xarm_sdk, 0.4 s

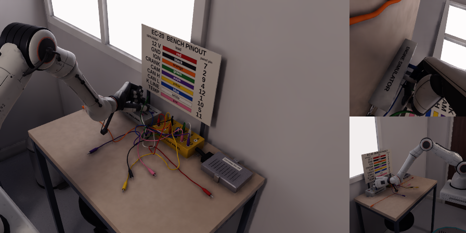R 851 211 71, 83 -46 -32, 48 88 -1, 0, tips 24 55 154, 26 80 157, 9 64 89, -14 61 79, -31 60 72. Base. Camera 57 -570 778, 65 51 -57, 65 -76 6
arm.set_servo_cartesian([850.7, 211.0, 70.7, -177.5, 71.4, 153.7])
arm.set_gripper_position(0)
arm.move_thumb(23.8, 55.3, 154.0)
arm.move_index(25.8, 79.8, 156.8)
arm.move_middle(9.0, 64.0, 88.9)
arm.move_ring(-14.3, 61.2, 79.1)
arm.move_little(-31.4, 59.6, 71.8)
base.move(0.0, 0.0, 0.0)

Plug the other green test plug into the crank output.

arm.set_servo_cartesian([850.5, 210.1, 70.3, -177.1, 71.3, 154.1])
arm.move_thumb(24.9, 57.4, 152.0)
arm.move_index(26.8, 75.9, 153.8)
arm.move_middle(9.0, 61.0, 99.9)
arm.move_ring(-14.3, 58.1, 88.4)
arm.move_little(-30.3, 56.6, 79.9)
base.move(0.0, 0.1, 0.0)
